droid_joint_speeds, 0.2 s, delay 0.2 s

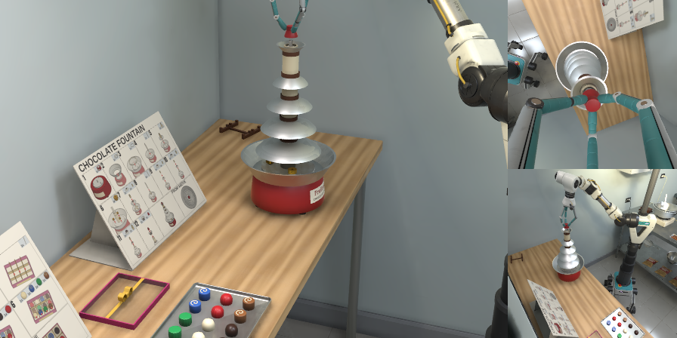R joints 9 132 -6 67 -61 105 -107, 348 -627 524, -1 -15 -99, -13 -98 15, 19, tips 0 -16 198, 14 8 199, -14 8 199. Torso joints 388. Base. Camera 1420 1223 1078, -42 -81 -42, -89 46 0

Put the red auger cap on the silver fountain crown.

[0.05, -0.04, -0.04, 0.09, -0.03, -0.04, 0.05, 0.98, 0.000, 0.000, 0.000, 0.000, 0.000, 0.000, 0.000, 0.000, 0.000, 0.000, 0.000, 0.000, 0.00]
